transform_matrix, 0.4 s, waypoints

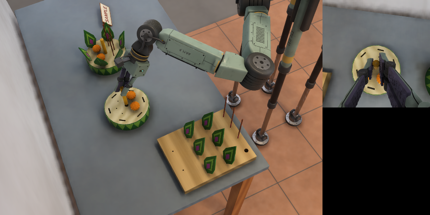R 812 90 887, 55 8 -83, 15 -99 0, 13. Base. Camera 933 844 1913, -17 -51 -84, -90 42 -7
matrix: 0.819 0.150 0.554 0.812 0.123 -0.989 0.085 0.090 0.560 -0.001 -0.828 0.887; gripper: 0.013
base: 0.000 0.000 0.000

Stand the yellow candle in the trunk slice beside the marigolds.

matrix: 0.819 0.150 0.554 0.812 0.123 -0.989 0.085 0.090 0.560 -0.002 -0.828 0.876; gripper: 0.008
